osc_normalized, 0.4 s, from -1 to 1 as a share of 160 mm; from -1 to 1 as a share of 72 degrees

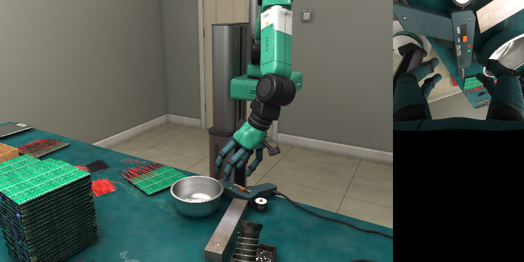R 181 -489 68, -38 -12 -92, -23 -95 22, 73, tips 18 -45 147, 18 45 146, -18 45 146, -18 -45 146. Camera 560 -1223 478, -53 78 -33, 83 56 -3

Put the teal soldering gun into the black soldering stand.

[-0.037, -0.013, -0.148, 0.000, 0.000, 0.000, -0.16, 0.000, 0.000, 0.000, 0.000, 0.000, 0.000, 0.000, 0.000, 0.000, 0.000, 0.000, 0.000]
